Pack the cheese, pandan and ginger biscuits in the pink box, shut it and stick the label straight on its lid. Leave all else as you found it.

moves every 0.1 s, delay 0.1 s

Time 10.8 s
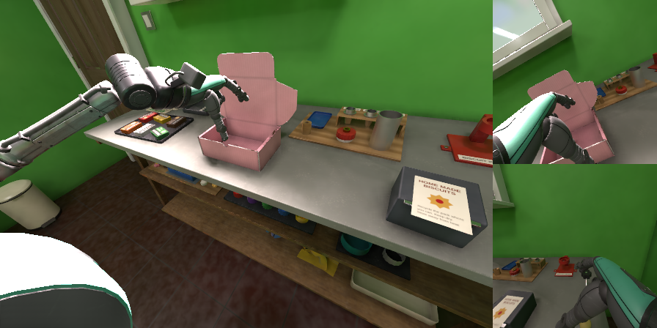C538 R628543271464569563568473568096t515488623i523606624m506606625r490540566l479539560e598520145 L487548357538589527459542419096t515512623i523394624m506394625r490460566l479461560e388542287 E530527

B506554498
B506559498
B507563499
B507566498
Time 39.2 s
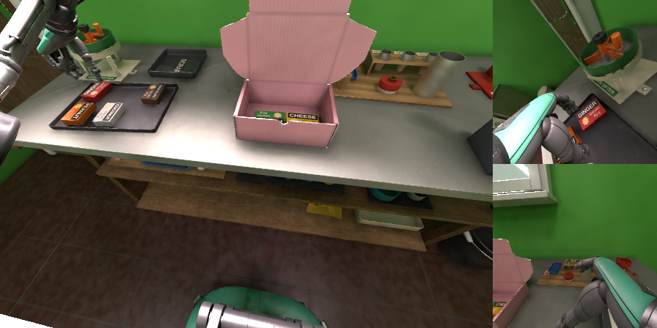C554 R606537315445569547540473587096t515488623i523606624m506606625r490540566l479539560e619515186 L380570385501600500596499473067t515494624i524413626m507413625r490460566l479461559e405541295 E510541

L492505504
hold
hold
hold
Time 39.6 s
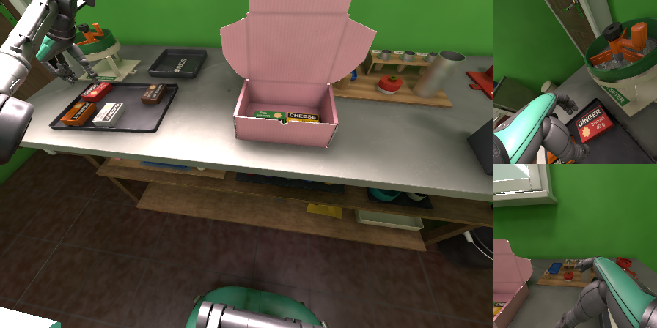C554 R606537315445569547540473587096t515488623i523606624m506606625r490540566l479539560e619515186 L375574388500600501598500480067t515494624i524413626m507413625r490460566l479461559e410539298 E510541

L496508501500499500500
L492516501
L493522501500499500500
L496523501
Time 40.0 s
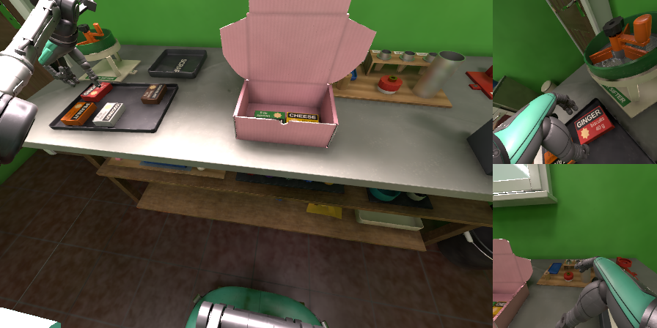C554 R606537315445569547540473587096t515488623i523606624m506606625r490540566l479539560e619515186 L373577388500600501598500481067t515494624i524413626m507413625r490460566l479461559e411539299 E510541

L498519501
L499514500
L500509499
hold
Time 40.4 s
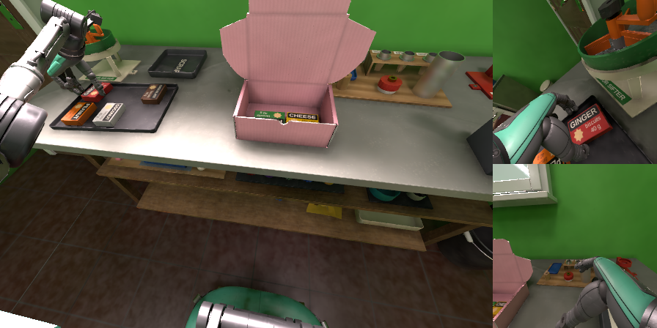C554 R606537315445569547540473587096t515488623i523606624m506606625r490540566l479539560e618515187 L372584389499600501598501481067t515494624i524413625m507413625r490460566l479461559e412542299 E510541

Li499501500
L499508500
hold
Li500501501m499499501
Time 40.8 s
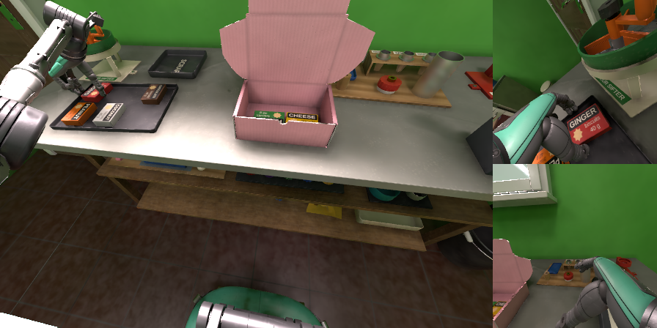C554 R606538315445569547540473587096t515488623i523606624m506606625r490540566l479539560e618515187 L372584389498600502598502481067t515494624i523412625m507413625r490460566l479461559e411542299 E510541

L499503499
L500498499
L502498499m500499500
L505499498i501501500
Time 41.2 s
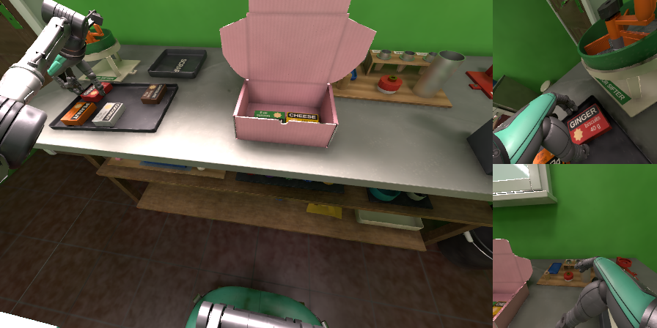C554 R606537315445569547540473588096t515488623i523606624m506606625r490540566l479539560e619515186 L372584388499600501598501481067t515494624i523413626m506413626r490460566l479461559e411542298 E510541

L507501498
L506501498
L504503499i500499500
L502505500
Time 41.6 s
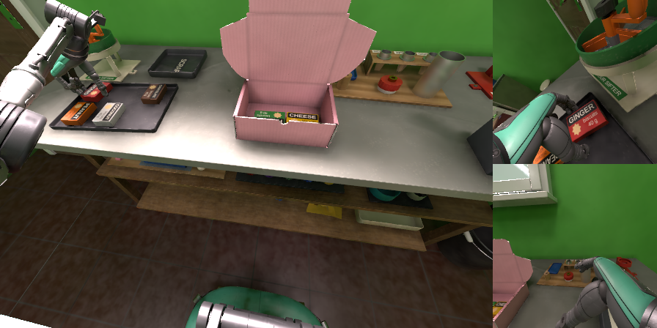C554 R606537315445569547540473587096t515488623i523606624m506606625r490540566l479539560e619515186 L375584388500600501598500481067t515494624i524413626m506412626r490460566l479461559e410543298 E510541

L501505500
L500503500
Le499497500
hold
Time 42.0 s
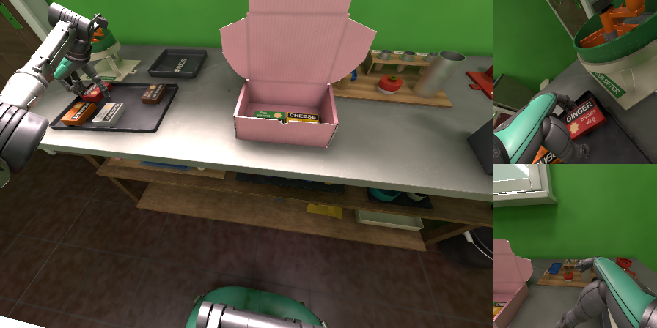C554 R606537315445569547540473587096t515488623i523606624m506606625r490540566l479539560e619515186 L375586388500600501598500481067t515494624i524413626m506412626r490460566l479461559e411544298 E510541

L500500499
hold
hold
Lt500497500i500501500m500503500
Lt500495500i500503500m500505500
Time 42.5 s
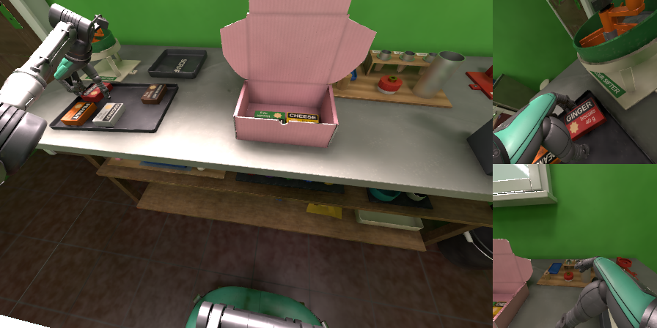C554 R606537315445569547540473587096t515488623i523606624m506606625r490540566l479539560e619515186 L375586388500600501598500481067t515494624i524413626m506412626r490460566l479461559e410544297 E510541

Lt500495500
Lt500495500i500504500m500505500
Lt500495500i500504500m500505500
Lt500496500i500504500m500505500
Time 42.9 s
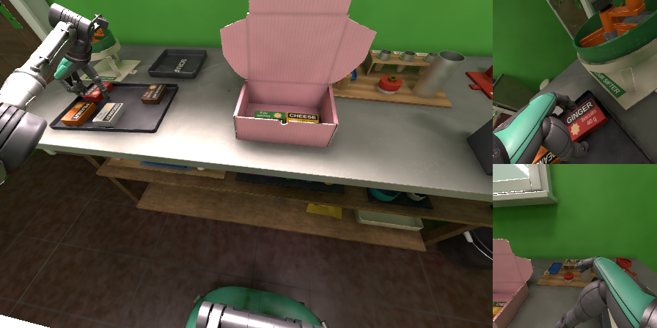C554 R606537315445569547540473587096t515488623i523606624m506606625r490540566l479539560e619515186 L375586388500600501598500481058t515489624i524416626m506417626r490460566l479461559e410544298 E510541

Lt500496500i500505500m500505500
Lt500496500i500505500m500506500
Lt500501500i500506500m500500499
Lt500497499i499501499m500501499
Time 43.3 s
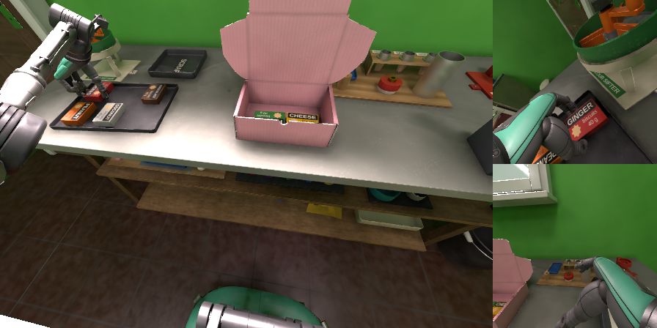C554 R606537315445569547540473587096t515488623i523606624m506606625r490540566l479539560e619515186 L375586388500600501598500481050t515486624i524421626m506422626r490460566l479461559e410544298 E510541

Lt500492499i499502499m500503499r500500498l500499499
Lt501486499i499503499m500506499r500500497l501500497
L499498500t501488499i500505500l501499497
L499487500502499500500t501488499i500506500m500507499r500500497
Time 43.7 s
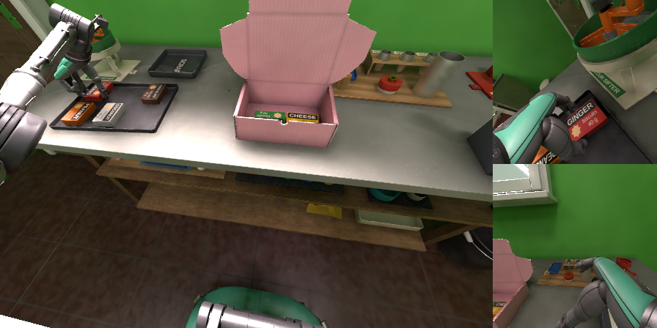C554 R606537315445569547540473587096t515488623i523606624m506606625r490540566l479539560e619515186 L375586388500600501598500481048t515485624i523421625m506423625r490460564l479461558e410544297 E510541

L501475499504500500500r500500497l501499498
L507464496507503499500i499506499l500500498
L515460492508506499500r500500497l500500498
L526462488510510499500
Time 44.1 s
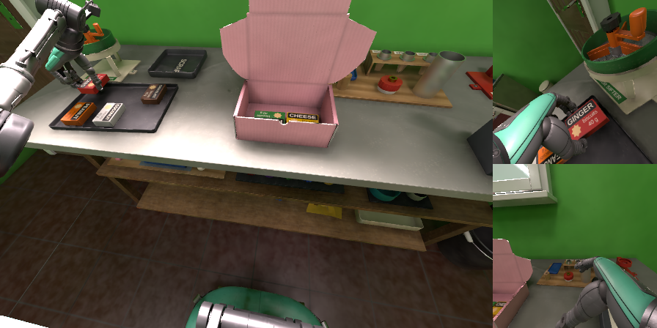C554 R606537315445569547540473588096t515488623i523606624m506606625r490540566l479539560e619515186 L377577387501600506598501480047t515484624i524422626m506423625r490460561l479460555e405543295 E510541

L538468484511513500500r500499497l500499498e468505472
L545475481509516501500
L549482480506517501500
L551490481503517501500r500499498l500499499
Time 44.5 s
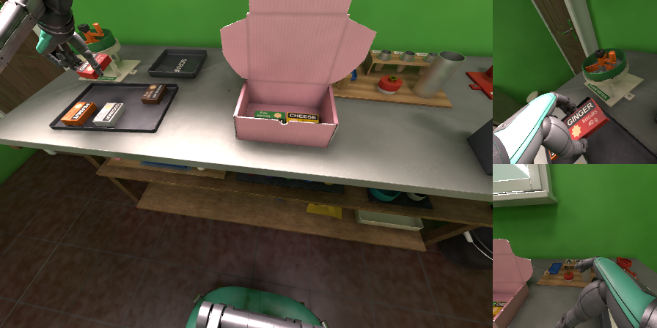C554 R606537315445569547540473588096t515488623i523606624m506606625r490540566l479539560e619515186 L391563382502598521593506464047t515485624i523422625m506424625r490459558l478460553e393545284 E510541

L553496481500517502500
L553498482498517502500
L553500482498516502500t500488498r500499499l500499499e501501501
L553500482498516503500
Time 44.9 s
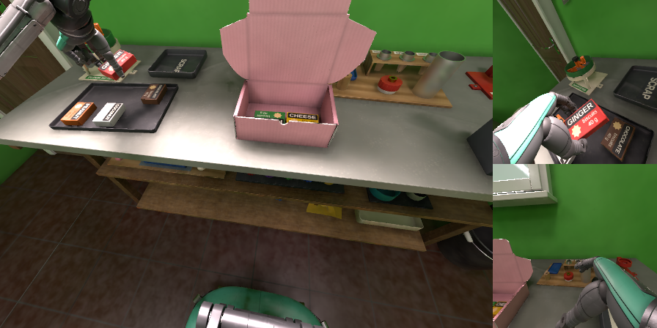C554 R606537315445569547540473588096t515488623i523606624m506606625r490540566l479539560e619515186 L413560373504597522581510442047t515485624i523422625m506424625r490458556l478459552e390547280 E510541

L553499482498516503500
L553500482498517503500
L552500482498517503500
L552500481498516503500
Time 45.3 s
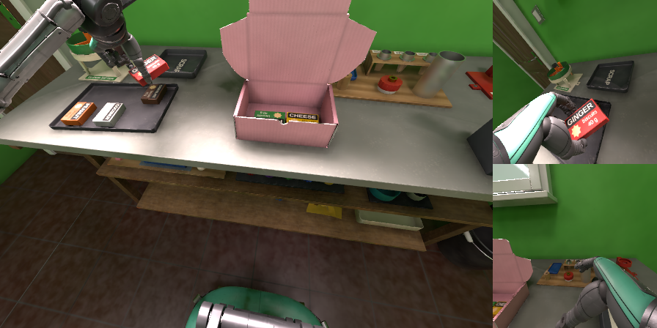C554 R606537315445569547540473587096t515488623i523606624m506606625r490540566l479539560e619515186 L436560365504598519565512425047t515485624i523422625m506424625r490458556l478458551e392549283 E510541

L553500482499516502500e516503514
L553499483499516502500e518502515
L553499485498516503500e522502517
L554500487497517503500
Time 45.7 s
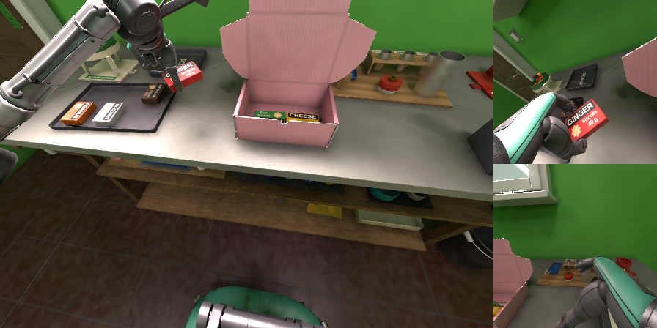C554 R606537315445569547540473588096t515488623i523606624m506606625r490540566l479539560e619515186 L458560358504599517545513411047t515485624i523422625m506424625r490458556l478458551e399550289 E510541

L554501489497517502500
L555501492496516502500
L555501494496516502500
L555500496496516501500e535496516
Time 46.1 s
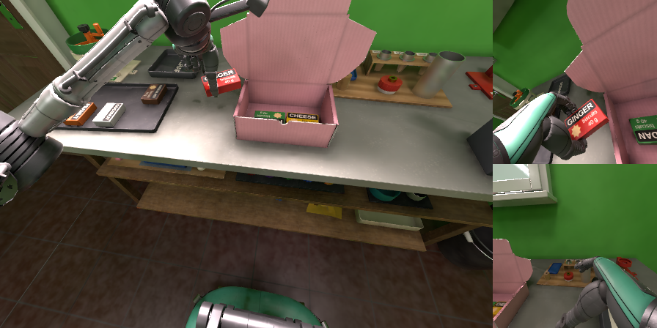C554 R606537315445569547540473587096t515488623i523606624m506606625r490540566l479539560e619515186 L481561353503599511521510403047t515485624i523422625m506424625r490458556l478458551e412552297 E510541

L555501497496516501500e535494514
L555500497496516501500
L553501497496516501500
L541505498497513501500
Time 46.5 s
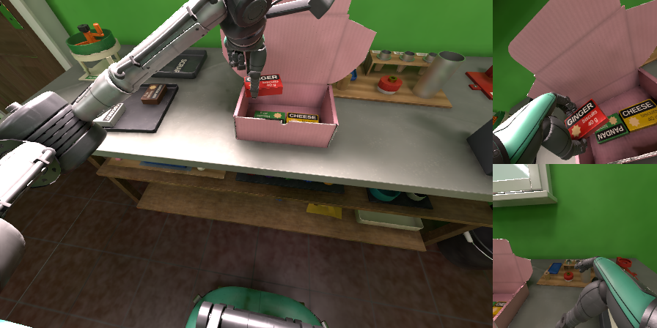C554 R606537315445569547540473587096t515488623i523606624m506606625r490540566l479539560e619515186 L505561351502600504497504400047t515485624i523422625m506424625r490458556l478458551e429550303 E510541

L527509499498508500500
L512507499499504500500
hold
L499500500
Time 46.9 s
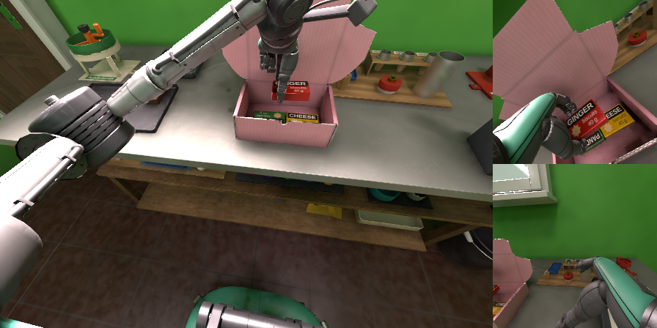C554 R606538315445569547540473587096t515488623i523606624m506606625r490540566l479539560e619515186 L518564350500600500484500401047t515485624i523422625m506424625r490458556l478458551e438550305 E510541

hold
L500502500
L500511500
L499523500
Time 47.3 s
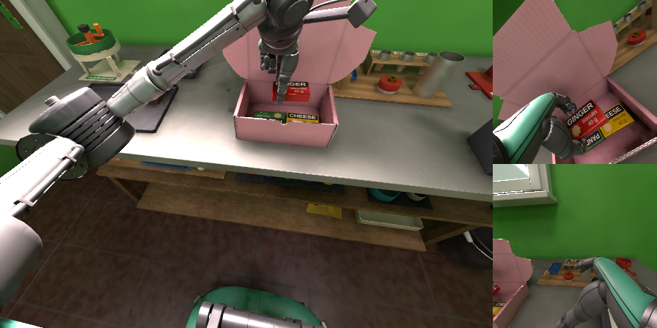C554 R606537315445569547540473587096t515488623i523606624m506606625r490540566l479539560e619515186 L518564350501600500484500401047t515485624i523422625m506424625r490458556l478458551e438550304 E510541

L498533500i501505500m500507498r499499500
L499536500500501500500e491515495
L499527500e493510496
L499515500e496506497
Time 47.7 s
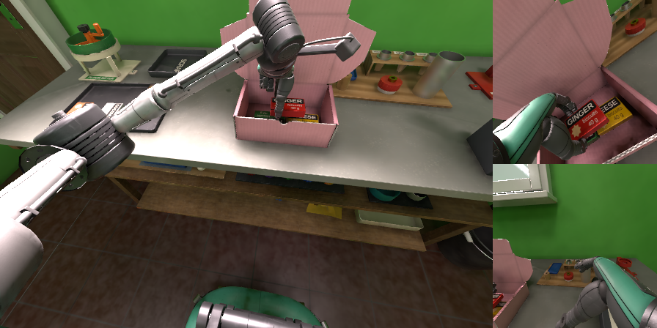C554 R606537315445569547540473587096t515488623i523606624m506606625r490540566l479539560e619515186 L517577350501600500483500401047t515485624i524422626m506424625r490457556l478458551e435555302 E510541

L500506499e498502498
hold
hold
hold
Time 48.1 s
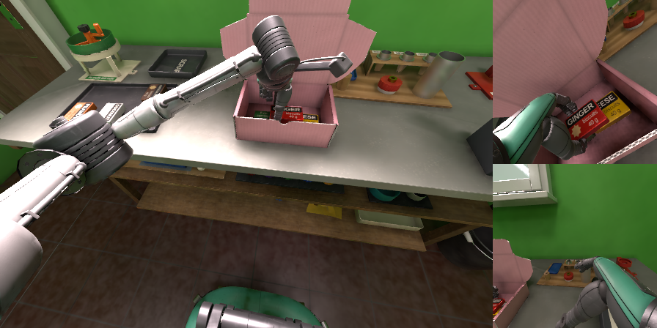C554 R606537315445569547540473587096t515488623i523606624m506606625r490540566l479539560e619515186 L517581350501600500483500402047t515485624i525422626m506424625r489457556l478458551e434557302 E510541

Lt500494500i500502500m500503499
Lt500499500i500500501m500501500
Lt500501500i500499500m500499500
Lt500501500i500498500m500498500
Lt500502500m500498500
Lt500502500i500497500m500498500
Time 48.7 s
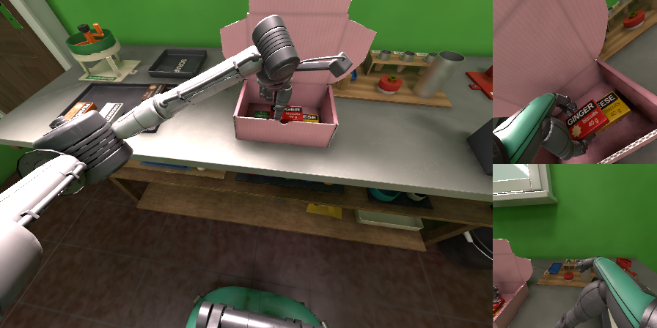C554 R606537315445569547540473587096t515488623i523606624m506606625r490540566l479539560e619515186 L517581350501600500483500402051t515487624i525420626m506421625r489457556l478458551e434557302 E510541

Lt500506500i500494500m500494500r500502504l501502502
Lt500504500i499495499m500494500r500501503l500501502
Lr500502507l500501504
Ll500501503
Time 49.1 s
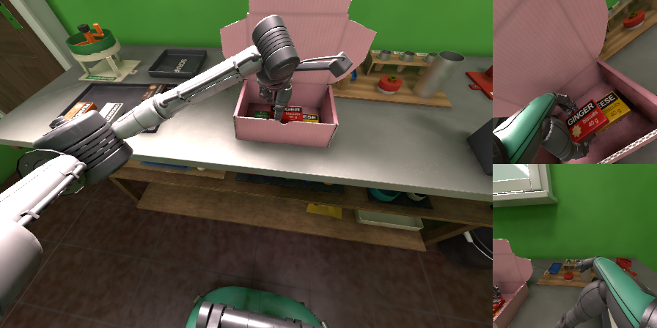C554 R606537315445569547540473587096t515488623i523606624m506606625r490540566l479539560e619515186 L517581350501600500483500402061t515492624i524415626m506416625r490458559l478459553e434557302 E510541

L500493500r500500504l501502505
L500480500r500500502l501501504
L500466499r500500502l501501503
L501456498501500499500
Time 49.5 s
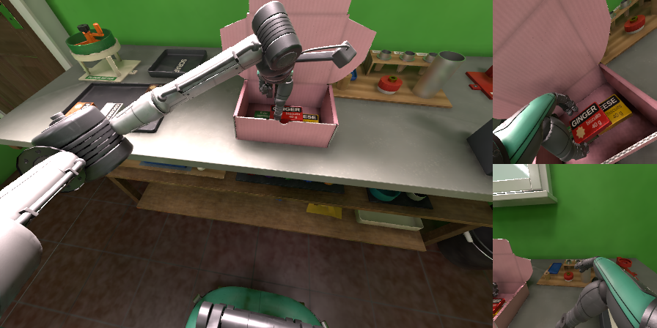C554 R606537315445569547540473588096t515488623i523606624m506606625r490540566l479539560e619515186 L517576350501600500483500402062t515492624i524415625m506415625r490459564l478461558e435556302 E510541

L502450496503500499500r500500501l500500501
L503448495505500499500r500500501
L505447493508500499500e508474506
L507447491510500499500e507473506
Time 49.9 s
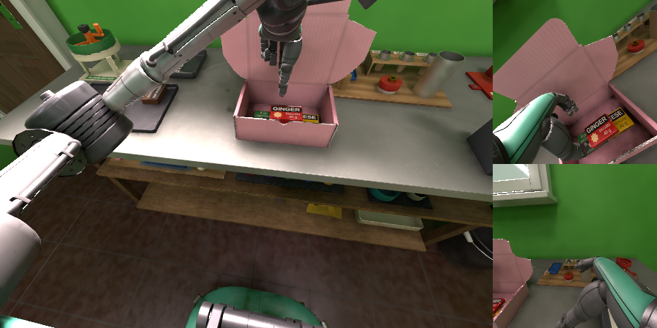C554 R606537315445569547540473587096t515488623i523606624m506606625r490540566l479539560e619515186 L518555349502600505483506402062t515492624i524415625m506415625r490459566l478461559e438548305 E510541

L506452491511500498500
L505462493509500498500
L504474495506500499500
L502489498
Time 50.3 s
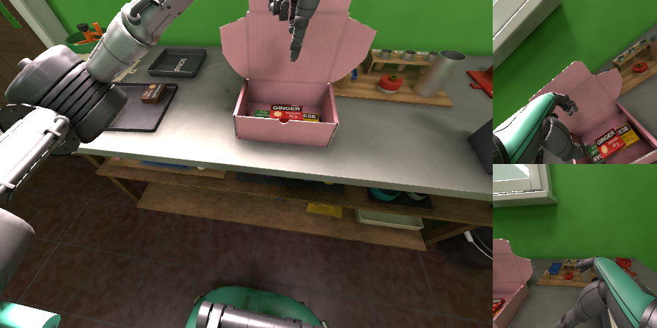C554 R606537314445569547540473587096t515488623i523606624m506606625r490540566l479539560e619515186 L521536346505598520483520403062t515492624i524415625m506415625r490459566l478461559e441538307 E510541

hold
L499500500
hold
R497499506500499501500t500505501i500491501m500494500 L500496501t500494500i500507500m500506500
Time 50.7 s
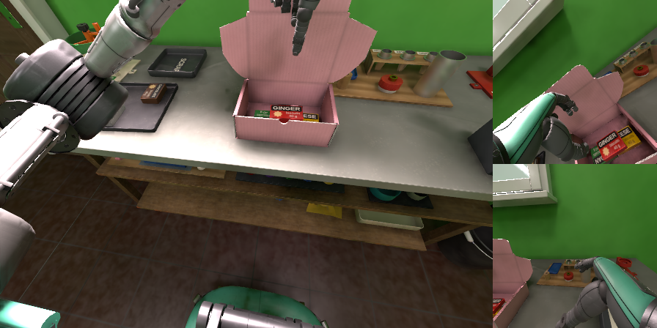C554 R606537314445569547540473587096t515488623i523606624m506606625r490540566l479539560e619515186 L521534345505598521483521404062t515492624i524415625m506415625r490459566l478461559e442536307 E510541

R493498518499497504500t500511501i500486501m500489500 L500488504t500489500i500512500m500511500
R489497531498496506500t500511501i501486500m500488500 L501480507t500488500i500512500m500512500
R485497540497495508500t500513500i501489500m500488500 L501475510t500489500i500512500m500512500
R483496544497494509500t500512500i500488500m500488500 L501472510t500491500i500504500m500505500
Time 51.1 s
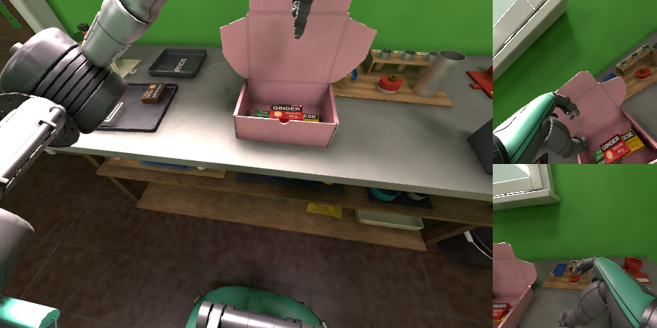C554 R602536324438566542537477590079t515499624i524590625m506595625r490540566l479539560e622519195 L521528348504598521483521404040t515481624i524427625m506426625r490459566l478461559e443533307 E510541

R483496545497494509500t500512500i500487500m500488500 L500471510t500497500i500504500m500505500
R483496545497494509500t500513500i500488500m500488500 L500471510t500497500i500502500m500502500e505475498
R482496546497494510500t500511500i500488500m500488500 L500471511t500498499m500503499e502469497
R479496545497494510500t500510500i500495500m500488500e485522561 L501473514t500498500m500501500e502470496
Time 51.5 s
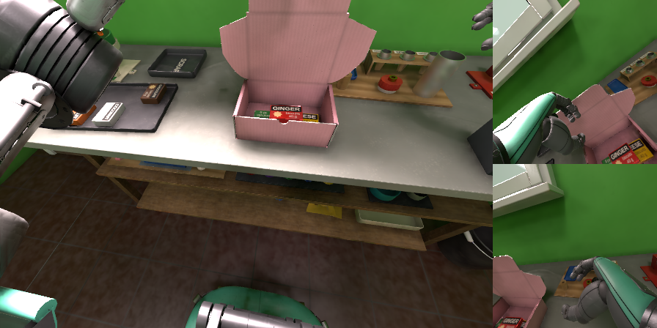C554 R595534342426559532531487594048t515514624i524575625m506579625r490540566l479539560e626538221 L521516352504598520483521404028t515475624i524432625m506432625r490459566l478461559e446525307 E510541

R476499544497493509500t500509500i500495500m500493500e482513556 L502479519t500497500i500501500m500502500e503472494
R471502539497493509500t500504500i500496500m500495500 L503486524501499499500t501494499i499503499m500503499r500500498l501500498e502473494
R465511530497493510500t500503500m500496500 L503496528t500501500i500500501m500499500r500501500l501500500e505485496
R465513520498494509500t500500499i500499500m500499500 L503501526t500502500i500499500
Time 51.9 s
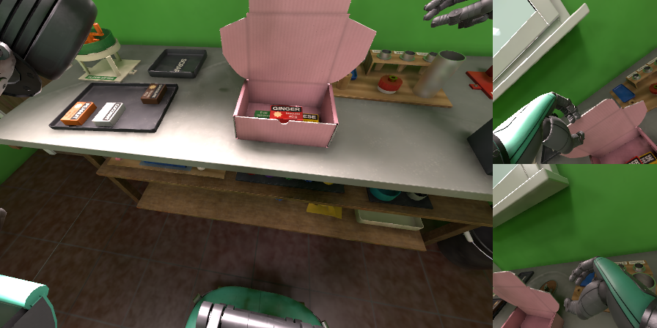C554 R583535360415549521522496598030t515523624i524568625m506570625r490540566l479539560e618546245 L523509361504598520484521404021t515470624i523434625m506435625r490459565l479461558e448513304 E510541

R470514511498496507500t500507499i500497499m500497499r500500499l500500499 L503504521r500500501
R480508505499498505500t500501500i499500500m500499500l501500500 L502503513
R491503501499499502500t500502500i500498500m500498500
Rt501507498i499496499m500496498r500501498l500500498 L500500500
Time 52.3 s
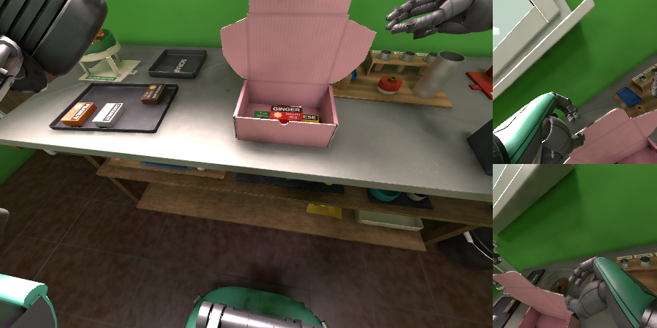C554 R572539364410541515516500599025t515527624i523566625m506567625r490540566l479539559e613550253 L524510369505598520484521404026t515473624i524433625m506433625r490460566l479461559e451511304 E510541

Rt500500501i500501500m500501500r500500501l500499500 L500500500
Rt500498501r500500501
Rl500500501 Le503505501
L501500499e511515503
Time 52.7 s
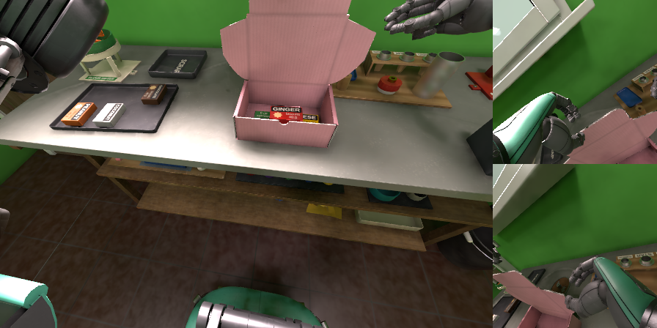C554 R572539364410541514516501599025t515527624i523567625m506567625r490540566l479538559e613550253 L524511369505598521484521404026t515474624i524433625m506433625r490460566l479461559e451512304 E510541

Le516523503
L501501499500500501500e520524502
Le522522500
Le523522498
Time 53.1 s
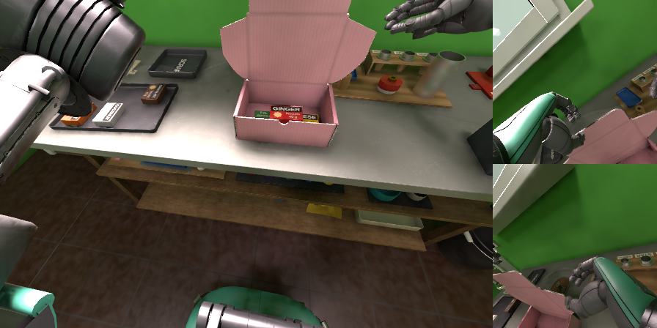C554 R572539364410541514516501599026t515526625i523567625m506568625r490540566l478539560e613549253 L524510369504598521484521404026t515474624i524433625m506433625r490460566l479461559e457519305 E510541

L500500499e524520496
L501500499e525517494
L501500499e526516492
L501500499500501501500e527514490
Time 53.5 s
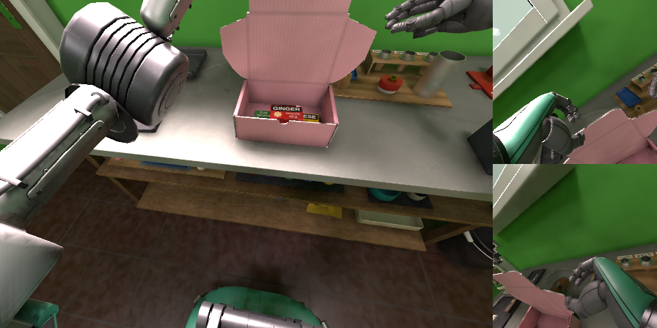C554 R572539364410541514516501599026t515526625i523567625m506568625r490540566l478539560e613549253 L524510369505598521484521404026t515474624i524433625m506433625r490460566l479461559e467528303 E510541

Le526511489
hold
hold
hold
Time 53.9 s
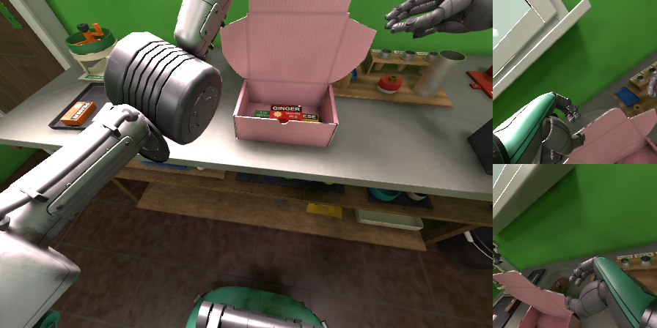C554 R572539364410541514516501599026t515526625i523567625m506568625r490540566l478539560e613549253 L524510369504598520484521404026t515474624i524433625m506433625r490460566l479461559e476532300 E510541

L499508501498499500500
L498516503495499501500e493502503
L498521504495499501500e490504505
R500500500 L498519504497500500500e490508504
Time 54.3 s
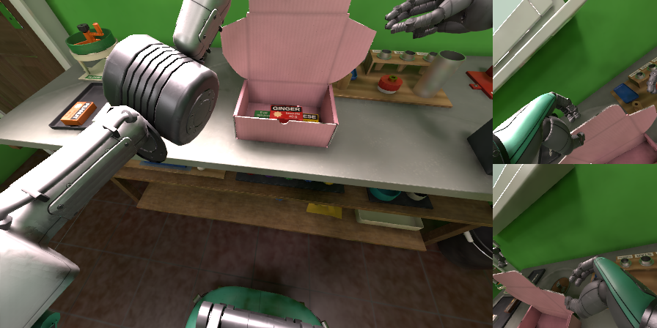C554 R572539364410541514516501599026t515526625i523567625m506568625r490540566l478539560e613550253 L523515370503599516484517403026t515474624i524433625m506433625r490460566l479461559e475533300 E510541

L500516502e491508504
L500511501499500500500e492505503
L500506500
L500502500
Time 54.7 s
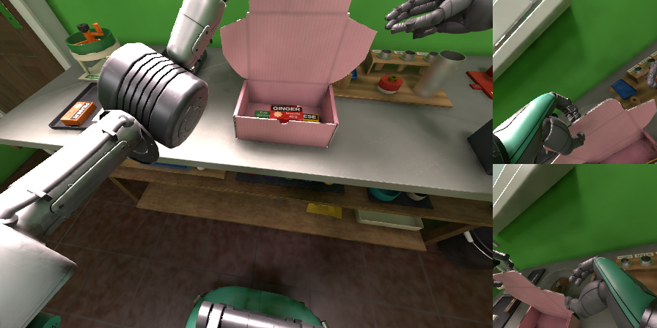C554 R572539364410541514516501599026t515526625i523567625m506568625r490540566l478539560e613550253 L523521371503599514484514402026t515474624i524433625m506433625r490460566l479461559e471536302 E510541

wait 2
Lt500498500i500501500m500503500
Lt500496500i500504500m500505500
Lt500496500m500505500
Lt500496500i500504500m500505500
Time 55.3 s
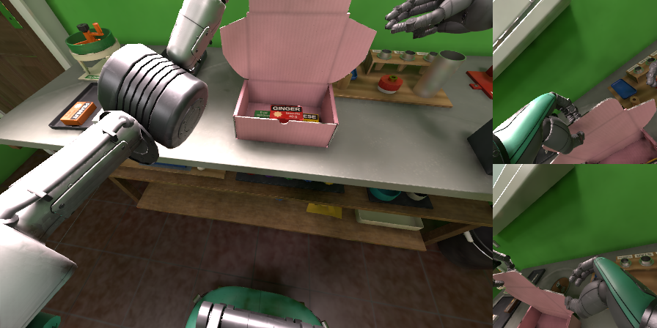C554 R572539364410541514516501599026t515526625i523567625m506568625r490540566l478539560e613549253 L523521371503599514484514402021t515471624i524435625m506436625r490460566l479461559e471536302 E510541

Lt500497500i500504500m500505500
Lt500497500i500504500m500505500
Lt500497500i500504500m500505500
Lt500496500i500504500m500505500
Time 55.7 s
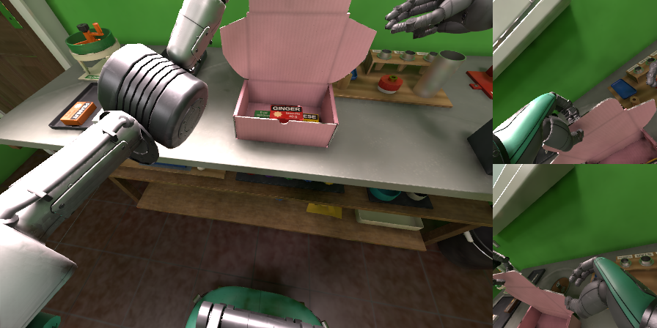C554 R572539364410541514516501599026t515526625i523567625m506568625r490540566l478539560e613550253 L523521371503599514484514402012t515467624i524440625m506442625r490460566l479461559e471536302 E510541

Li500504500m500505500
Lt500496500i500504500m500505500
Lt500496500i500504500
Lt500496500i500504500m500501499
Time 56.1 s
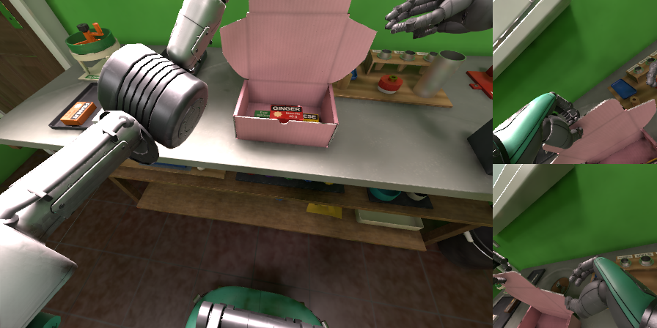C554 R572539364410541514516501599026t515526625i523567625m506568625r490540566l478539560e613550253 L523521371503599514484514402003t515463624i524444625m506447626r490460566l479461559e471536302 E510541

Lt500501500i500505500m500500499
Lt500493498i499502499m499506498r500500499
Lt501485494i498505497m499510496r500500497l500500498
Lt502478491i498507496m499511494
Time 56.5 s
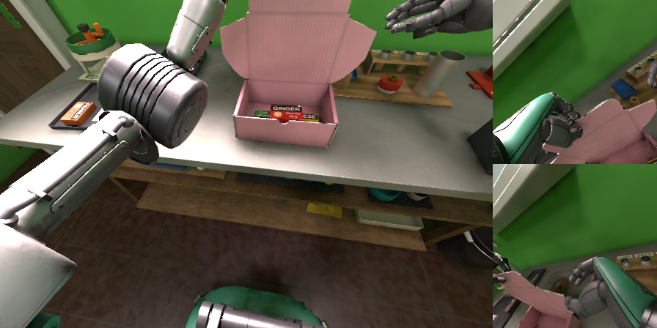C554 R572539364410541514516501599026t515526625i523567625m506568625r490540566l478539560e613550253 L523521371503599514484514402000t515463624i524448625m506448626r490460566l479461559e471536302 E510541

L499500499501500500500r500500497l501500497
L498500494507500499500i498508497m499511494r500500497e490514502
L497501487514500497500l501499498e479526504
L496503483520500496500m498512494r500500497l500500498e468532505
